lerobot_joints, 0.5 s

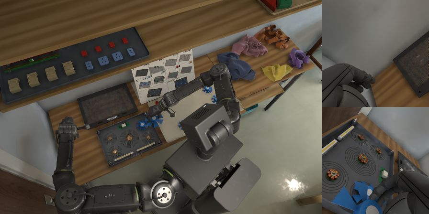R joints 73 52 -108 114 54 -29 18, 430 -112 85, 0 1 -100, 51 86 1, 38, tips 13 12 105, 20 62 105, 5 63 105, -9 35 47, -18 35 43. L joints 114 56 -123 95 85 -42 28, 599 278 284, 0 0 -100, -97 26 0, 81, tips 13 10 103, 18 -89 104, 3 -90 105, -11 -90 102, -24 -88 86. Torso joints 762. Base. Camera 11 319 1362, 31 -36 -88, -71 -71 4
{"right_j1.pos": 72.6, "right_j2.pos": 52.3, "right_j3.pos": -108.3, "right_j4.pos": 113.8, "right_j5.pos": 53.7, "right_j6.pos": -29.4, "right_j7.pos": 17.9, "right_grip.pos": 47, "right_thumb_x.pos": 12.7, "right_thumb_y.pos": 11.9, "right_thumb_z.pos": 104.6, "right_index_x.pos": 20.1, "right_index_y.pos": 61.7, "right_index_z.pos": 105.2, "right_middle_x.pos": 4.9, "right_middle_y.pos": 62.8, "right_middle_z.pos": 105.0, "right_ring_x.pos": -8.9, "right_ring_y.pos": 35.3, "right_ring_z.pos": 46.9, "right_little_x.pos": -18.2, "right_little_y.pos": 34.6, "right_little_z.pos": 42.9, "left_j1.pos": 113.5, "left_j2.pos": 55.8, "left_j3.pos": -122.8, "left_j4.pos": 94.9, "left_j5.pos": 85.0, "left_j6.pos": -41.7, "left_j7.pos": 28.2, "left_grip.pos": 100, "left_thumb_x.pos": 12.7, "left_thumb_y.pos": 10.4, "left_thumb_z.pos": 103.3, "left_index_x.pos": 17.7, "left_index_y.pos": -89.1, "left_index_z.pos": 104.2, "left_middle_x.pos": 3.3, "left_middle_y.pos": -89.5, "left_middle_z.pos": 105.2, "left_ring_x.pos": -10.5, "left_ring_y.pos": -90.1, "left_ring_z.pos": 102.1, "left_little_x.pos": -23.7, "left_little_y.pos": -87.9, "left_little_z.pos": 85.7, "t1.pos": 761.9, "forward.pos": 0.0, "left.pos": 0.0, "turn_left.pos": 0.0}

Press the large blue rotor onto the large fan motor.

{"right_j1.pos": 69.6, "right_j2.pos": 28.5, "right_j3.pos": -102.2, "right_j4.pos": 102.0, "right_j5.pos": 48.8, "right_j6.pos": -39.2, "right_j7.pos": 29.5, "right_grip.pos": 29, "right_thumb_x.pos": 13.5, "right_thumb_y.pos": 25.4, "right_thumb_z.pos": 102.6, "right_index_x.pos": 19.3, "right_index_y.pos": 55.9, "right_index_z.pos": 104.1, "right_middle_x.pos": 4.9, "right_middle_y.pos": 55.9, "right_middle_z.pos": 103.0, "right_ring_x.pos": -9.1, "right_ring_y.pos": 35.5, "right_ring_z.pos": 46.5, "right_little_x.pos": -17.8, "right_little_y.pos": 34.6, "right_little_z.pos": 42.9, "left_j1.pos": 113.5, "left_j2.pos": 55.8, "left_j3.pos": -122.8, "left_j4.pos": 94.9, "left_j5.pos": 85.0, "left_j6.pos": -41.7, "left_j7.pos": 28.2, "left_grip.pos": 100, "left_thumb_x.pos": 12.7, "left_thumb_y.pos": 10.4, "left_thumb_z.pos": 103.3, "left_index_x.pos": 17.7, "left_index_y.pos": -89.1, "left_index_z.pos": 104.2, "left_middle_x.pos": 3.3, "left_middle_y.pos": -89.5, "left_middle_z.pos": 105.2, "left_ring_x.pos": -10.5, "left_ring_y.pos": -90.1, "left_ring_z.pos": 102.1, "left_little_x.pos": -23.7, "left_little_y.pos": -87.9, "left_little_z.pos": 85.7, "t1.pos": 761.7, "forward.pos": 0.1, "left.pos": 0.0, "turn_left.pos": 0.0}
